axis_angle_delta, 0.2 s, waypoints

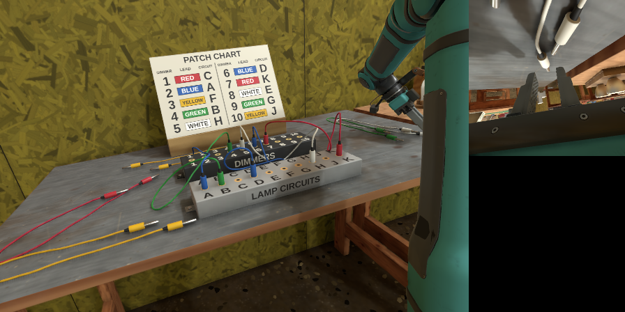R 376 -562 40, -64 -24 -73, 36 -93 0, 28. Camera 4 355 312, 81 -46 -36, -53 -84 -11

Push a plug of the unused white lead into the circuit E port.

position: -0.1 0.0 -2.1; rotation: -0.34 0.94 0.08 6.6
